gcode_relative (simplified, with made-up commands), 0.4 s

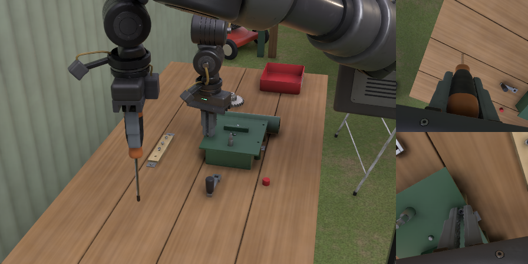R 458 -48 66, 0 0 -100, 98 -18 0, 8. L 451 390 293, 0 0 -100, 30 -95 0, 29. Base. Camera 98 1060 721, 29 -82 -49, -94 -33 -1

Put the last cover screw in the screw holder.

T1 G91 G1 X2.9 Y1.2 Z1.4 A-0.1 B0.0 C44.7 S0.0
T2 G91 G1 X0.0 Y0.0 Z0.0 A0.0 B0.0 C0.0 S0.4
